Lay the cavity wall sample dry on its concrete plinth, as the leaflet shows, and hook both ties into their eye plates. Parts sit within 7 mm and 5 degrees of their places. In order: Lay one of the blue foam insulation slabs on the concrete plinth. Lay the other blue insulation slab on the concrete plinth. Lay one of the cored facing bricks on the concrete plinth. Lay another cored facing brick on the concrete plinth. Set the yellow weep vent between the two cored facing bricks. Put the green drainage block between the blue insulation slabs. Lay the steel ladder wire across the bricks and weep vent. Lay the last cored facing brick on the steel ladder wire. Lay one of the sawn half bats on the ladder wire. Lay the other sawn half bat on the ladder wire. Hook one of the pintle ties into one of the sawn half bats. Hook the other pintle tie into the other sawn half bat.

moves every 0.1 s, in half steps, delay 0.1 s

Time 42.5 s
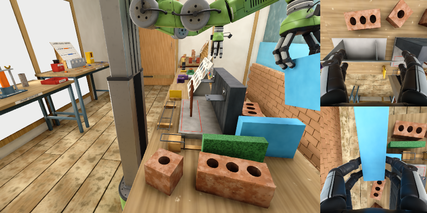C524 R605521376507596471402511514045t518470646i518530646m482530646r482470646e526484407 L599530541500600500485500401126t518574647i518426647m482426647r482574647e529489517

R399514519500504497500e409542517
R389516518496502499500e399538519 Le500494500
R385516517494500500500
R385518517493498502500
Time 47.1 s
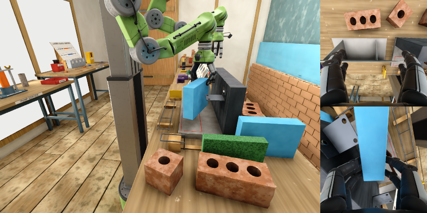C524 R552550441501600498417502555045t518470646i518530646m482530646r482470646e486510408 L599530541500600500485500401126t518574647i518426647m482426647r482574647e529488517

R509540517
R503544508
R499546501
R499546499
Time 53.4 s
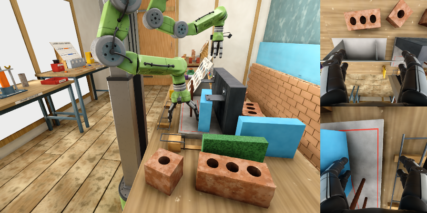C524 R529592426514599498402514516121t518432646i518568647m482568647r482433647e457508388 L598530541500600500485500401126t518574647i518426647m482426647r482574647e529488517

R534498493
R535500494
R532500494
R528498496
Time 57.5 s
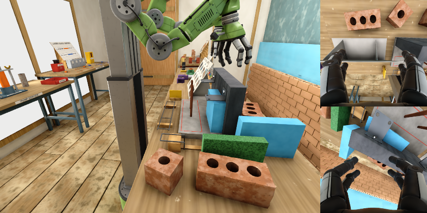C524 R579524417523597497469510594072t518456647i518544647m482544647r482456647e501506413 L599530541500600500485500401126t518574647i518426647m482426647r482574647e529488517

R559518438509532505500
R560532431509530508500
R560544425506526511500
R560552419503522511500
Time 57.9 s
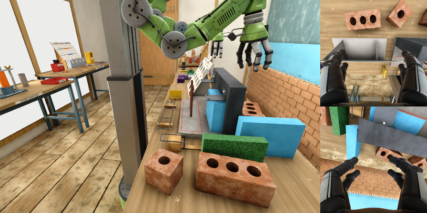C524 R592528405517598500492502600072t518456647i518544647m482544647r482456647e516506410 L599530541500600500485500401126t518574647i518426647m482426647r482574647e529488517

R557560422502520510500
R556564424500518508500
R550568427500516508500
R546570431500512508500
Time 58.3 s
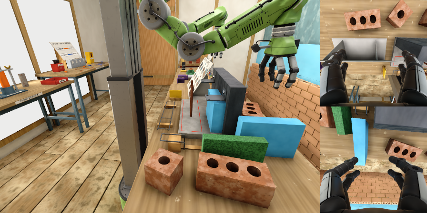C524 R605540388508600500507499600072t518456647i518544647m482544647r482456647e530507404 L599530541500600500485500401126t518574647i518426647m482426647r482574647e529488517

R540568442499510507500
R532562453497508506500
R520554469
R511542483499502499500
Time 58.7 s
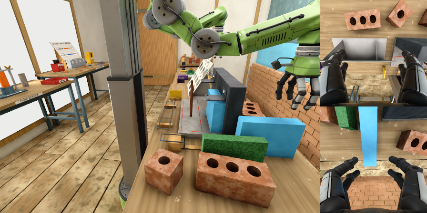C524 R614554375500600500516499599072t518456647i518544647m482544647r482456647e541504398 L599530541500600500485500401126t518574647i518426647m482426647r482574647e528488517

R504524496
R500508500499500499500
hold
Re496476502
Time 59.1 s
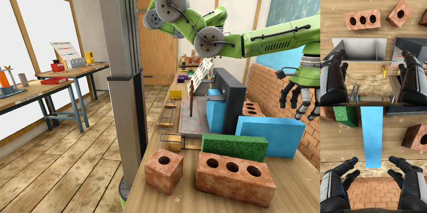C524 R616560373500600500517500599072t518456647i518544647m482544647r482456647e543504397 L599530541500600500485500401126t518574647i518426647m482426647r482574647e528488517

Re496478502
hold
hold
R497514500
R496528499
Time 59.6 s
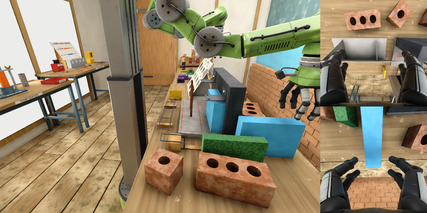C524 R616560373500600500517500599072t518456647i518544647m482544647r482456647e542504397 L599530541500600500485500401126t518574647i518426647m482426647r482574647e528488517

R494536500
R497536500501502499500
R497536500
R499534499
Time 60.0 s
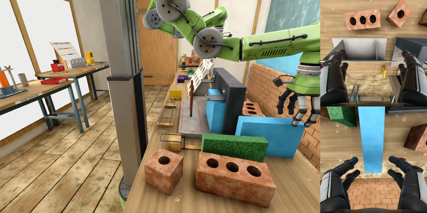C524 R616567373500600500517500599072t518456647i518544647m482544647r482456647e542505397 L599530541500600500485500401126t518574647i518426647m482426647r482574647e528488517

R497528500
R497522500
hold
R497502500
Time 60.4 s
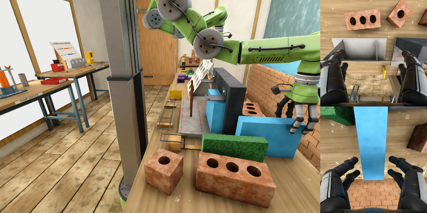C524 R616574373500600500517500598072t518456647i518544647m482544647r482456647e542505397 L599530541500600500485500401126t518574647i518426647m482426647r482574647e528488517

hold
hold
Rt500506500i500495500m500494500r500505500
Rt500511500i500489500m500489500r500511500
Rt500512500i500488500m500488500r500512500
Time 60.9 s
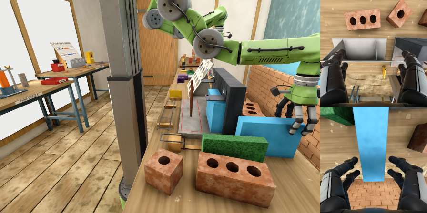C524 R616574373500600500517500598070t518457647i518543647m482543647r482457647e542505397 L599530541500600500485500401126t518574647i518426647m482426647r482574647e528488517

Rt500503500i500497500m500497500r500503500
Rt500507498i500490498m500489498r500510498
Rt500503500i500497500m500498500r500503500
Rt500504499i500494499m500495499r500506499
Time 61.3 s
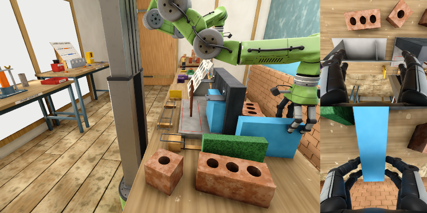C524 R616574373500600500517500598051t518467647i518533647m482533646r482467647e542505397 L599530541500600500485500401126t518574647i518426647m482426647r482574647e528488517

Rt500512497i500483496m500483496r500517496
Rt500520494i500471491m500471491r500529491
Rt500520494i500471490m500471490r500529490
R499492501t500518495i500474492m500474492r500526492
R499480501t500516496i500477493m500477493r500523493
R501466499t500515496i500479494m500479494r500521494
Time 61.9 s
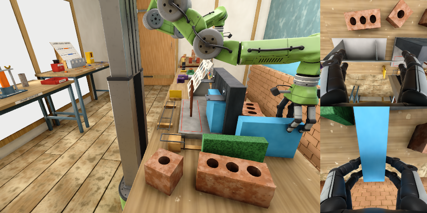C524 R616574373500600500517500598044t518470646i518530646m482530646r482470646e542505397 L599530541500600500485500401126t518574647i518426647m482426647r482574647e528488517

R507460495t500514497i500480495m500480495r500520495
R521456492500498500500t500513497i500481495m500481495r500519495
R536454490501498499500m500482495
R545452489t500512497i500482495m500482496r500518495
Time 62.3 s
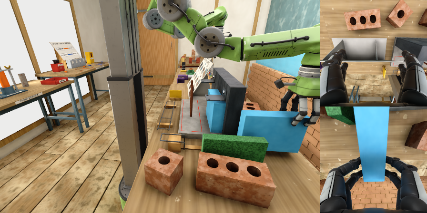C524 R618566372501600500517500599045t518470646i518530646m482530646r482470646e544503396 L599530541500600500485500401126t518574647i518426647m482426647r482574647e528488517

R549452493503502497500m500483496r500517496
R547448499503504497500i500483496
R537442507504506498500
R528430517504510498500
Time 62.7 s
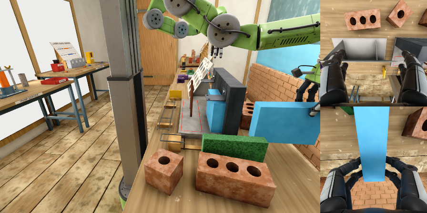C524 R628557371502600502518498598045t518470646i518530646m482530646r482470646e553495393 L599530541500600500485500401126t518574647i518426647m482426647r482574647e528488517

R523418529504514498500
R519406533503516500500
R513400536504518501500
R509398538504520501500
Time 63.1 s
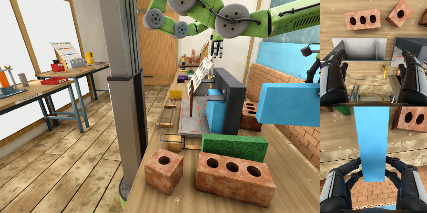C524 R634540376504600504527495596045t518470646i518530646m482530646r482470646e558488394 L599530541500600500485500401126t518574647i518426647m482426647r482574647e528488517

R506396538504522501500
R499400537504524501500
R492408539503524503500
R482420540502522504500
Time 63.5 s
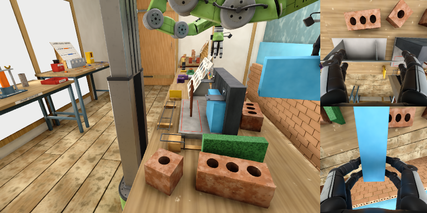C524 R636516385505600506544492589045t518470646i518530646m482530646r482470646e562479397 L599530541500600500485500401126t518574647i518426647m482426647r482574647e528488517

R476432541502518504500
R464446543499516504500
R454456547497514506500
R446466551495512506500
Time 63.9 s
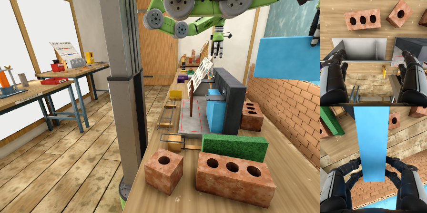C524 R632504392504600506554493584045t518470646i518530646m482530646r482470646e559472401 L599530541500600500485500401126t518574647i518426647m482426647r482574647e528488517

R444476549495508506500
R448484542495506506500
R459490533496504504500
R473496521496502504500
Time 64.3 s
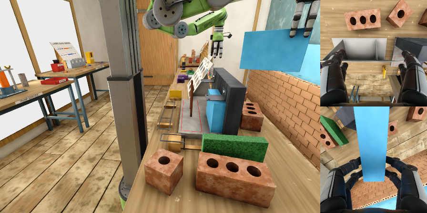C524 R621499402502600501560498580045t518470646i518530646m482530646r482470646e548465407 L599530541500600500485500401126t518574647i518426647m482426647r482574647e528488517

hold
hold
R497500497501500501500
hold
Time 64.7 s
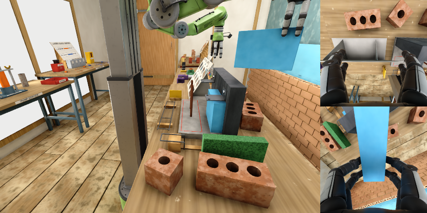C524 R618498405501600499561500579045t518470646i518530646m482530646r482470646e546464409 L599530541500600500485500401126t518574647i518426647m482426647r482574647e529488517

hold
hold
hold
hold
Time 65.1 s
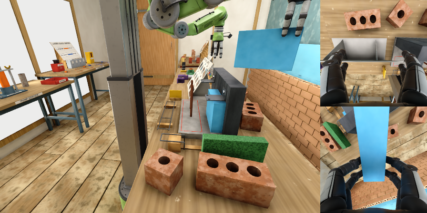C524 R618498405500600500561500579045t518470646i518530646m482530646r482470646e546464409 L599530541500600500485500401126t518574647i518426647m482426647r482574647e528488517

B497505497
B493514491
B487525483
B482535477
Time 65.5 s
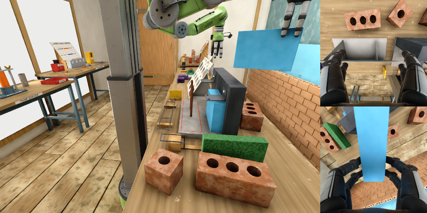C524 R617499404500600500562500578045t518470646i518530646m482530646r482470646e544464411 L599529541500600501484501401126t518574647i518426647m482426647r482574647e528488519

B478544472
B475551467
B472556464
B470559461
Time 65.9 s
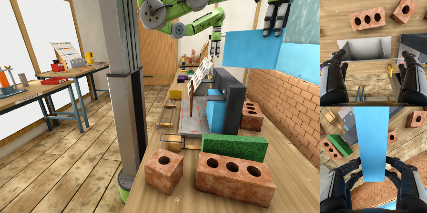C524 R605498414500600500568500573045t518470646i518530646m482530646r482470646e534464425 L598529552500600500476500403126t518574647i518426647m482426647r482574647e526488534

B470560460
B471560461
B472557463
R499498501 B474552466
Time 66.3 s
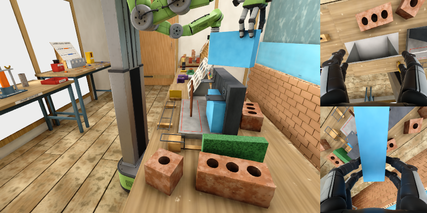C524 R589498429500600500577500564045t518470646i518530646m482530646r482470646e519464451 L600529566500600500464500407126t518574647i518426647m482426647r482574647e527488560

B477546470
B481538475
Rt500511497i500484496m500484496r500516496 B485529480
B490519487
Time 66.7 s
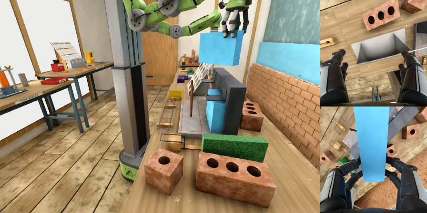C524 R581498440500600499582500558045t518470646i518530646m482530646r482470646e513464464 L602530576500600500457500410126t518574647i518426647m482426647r482574647e528488572

B495508495
hold
hold
hold
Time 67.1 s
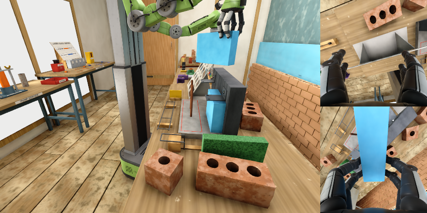C524 R578498442500600500583500556045t518470646i518530646m482530646r482470646e511464468 L603530578500600500455500411126t518574647i518426647m482426647r482574647e528488576

hold
hold
hold
hold
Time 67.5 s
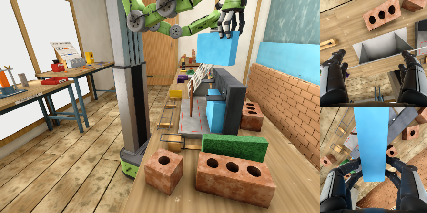C524 R578498441500600500583500556045t518470646i518530646m482530646r482470646e511464468 L603530577500600500455500411126t518574647i518426647m482426647r482574647e528488576

hold
hold
hold
R497498519498506496500
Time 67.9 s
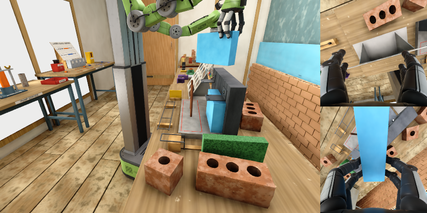C524 R578498442500600500583500556045t518470646i518530646m482530646r482470646e511464468 L603530577500600500455500411126t518574647i518426647m482426647r482574647e528488576

R498498541497512492500
R499498564495516490500e480522533
R501498579497520489500e479526538 Le503498500
R500502595497522486500
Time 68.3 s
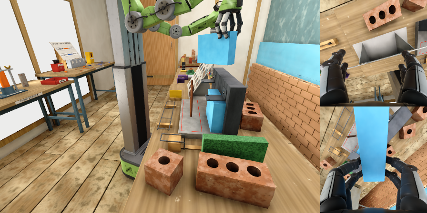C524 R578498449505600497587497550045t518470646i518530646m482530646r482470646e508467473 L603530577500600500455500411126t518574647i518426647m482426647r482574647e528488576

R498504603501522484500
R495506609504520487500
R491510611507516490500
R485514608510510492500
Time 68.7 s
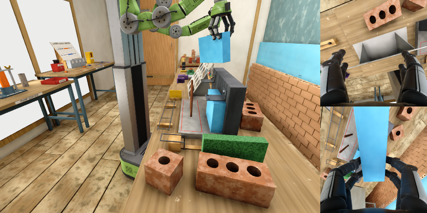C524 R579499470515599495593488536045t518470646i518530646m482530646r482470646e503476482 L603530578500600500455500411126t518574647i518426647m482426647r482574647e528488576

R479516606512506492500
R471518598514504494500e467526524
R463520588514504497500e458520519
R455520573513502498500
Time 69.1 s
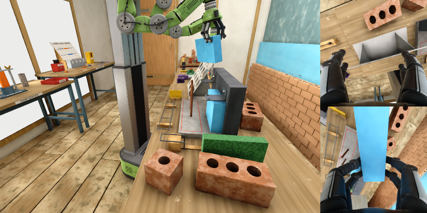C524 R575503493520598501594480529045t518470646i518530646m482530646r482470646e497483489 L603530578500600500455500411126t518574647i518426647m482426647r482574647e528488576

R450524558511502499500
R443524542510502498500
R435526530508502500500e439526496
R426530516507502501500
